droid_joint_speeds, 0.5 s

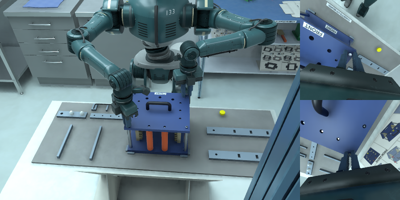R joints 96 15 -98 63 -82 87 99, 569 -82 176, -1 0 -100, 78 62 0, 9. L joints 101 43 -99 119 -84 84 94, 386 144 176, 0 0 -100, -33 94 0, 18. Torso joints 446. Base. Camera 1233 100 901, -74 -10 -67, -10 99 -4

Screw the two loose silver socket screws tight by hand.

[0.03, 0.00, -0.05, 0.00, 0.04, -0.03, 1.81, 1.00, 0.03, 0.00, -0.03, 0.00, 0.02, -0.02, 1.80, 0.84, 0.001, 0.000, 0.000, 0.000]
